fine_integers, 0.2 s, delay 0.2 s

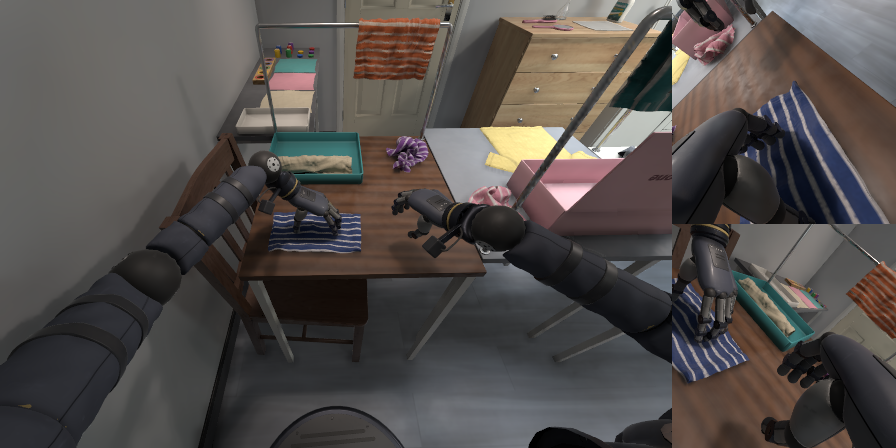R 531 -197 892, 34 15 -93, 85 38 38, 48, tips 15 16 124, 21 79 125, 4 78 125, -13 79 121, -27 81 109. L 599 16 800, 0 0 -100, 10 99 0, 92, tips 15 7 124, 21 -100 125, 4 -100 125, -13 -101 122, -28 -100 105. Base. Head -4 48. Camera 129 -6 1346, 67 -5 -74, -7 -100 0
53103,-19681,89197,15723,24271,4719,4769,1453,1565,12418,2120,7859,12509,432,7809,12496,-1283,7918,12134,-2712,8109,10931,59926,1604,80011,-1645,-31359,-12,9170,1496,659,12411,2060,-10024,12549,356,-9998,12536,-1274,-10076,12176,-2777,-9957,10489,0,0,0,-709,8385

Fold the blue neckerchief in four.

53105,-19695,89191,15724,24272,4719,4798,1459,1591,12418,2117,7879,12511,435,7750,12491,-1281,7937,12137,-2720,8080,10928,59899,1590,79547,-1627,-31361,-14,9157,1505,595,12416,2053,-10018,12551,360,-9944,12533,-1201,-10075,12172,-2823,-9996,10525,-2,0,-1,-711,8381
